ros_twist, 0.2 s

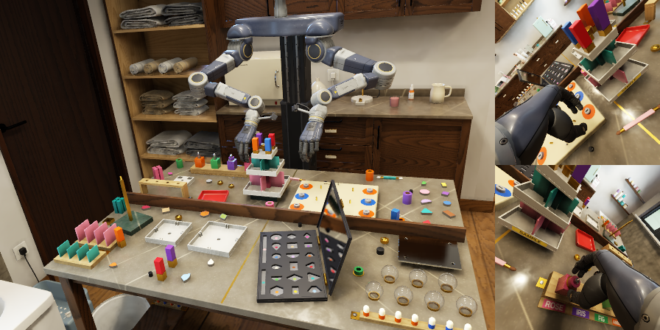R 451 15 86, 6 -2 -100, 100 1 6, 33, tips 15 23 124, 24 71 126, 6 71 126, -10 40 63, -21 40 55. L 463 299 133, 3 0 -100, -100 0 -3, 26, tips 15 -26 124, 23 -67 126, 6 -68 126, -10 -40 66, -21 -39 59. Base. Camera 1787 873 752, -77 -50 -40, -51 86 -9

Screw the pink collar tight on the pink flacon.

right_twist: {linear: {x: -0.006, y: -0.001, z: 0.000}, angular: {x: 0.03, y: 0.01, z: 2.07}}
right_gripper: {position: 0.022}
right_thumb: {thumb_x: -0.001, thumb_y: 0.027, thumb_z: 0.000}
right_index: {index_x: 0.000, index_y: -0.035, index_z: -0.005}
right_middle: {middle_x: 0.000, middle_y: -0.026, middle_z: -0.005}
right_ring: {ring_x: 0.001, ring_y: 0.002, ring_z: 0.008}
right_little: {little_x: 0.000, little_y: 0.000, little_z: 0.005}
left_twist: {linear: {x: 0.000, y: 0.000, z: 0.000}, angular: {x: 0.00, y: 0.00, z: 0.00}}
left_gripper: {position: 0.026}
left_thumb: {thumb_x: 0.000, thumb_y: 0.000, thumb_z: 0.000}
left_index: {index_x: 0.000, index_y: 0.000, index_z: 0.000}
left_middle: {middle_x: 0.000, middle_y: 0.000, middle_z: 0.000}
left_ring: {ring_x: 0.000, ring_y: 0.000, ring_z: 0.000}
left_little: {little_x: 0.000, little_y: 0.000, little_z: 0.000}
cmd_vel: {linear: {x: 0.000, y: 0.000}, angular: {z: 0.00}}
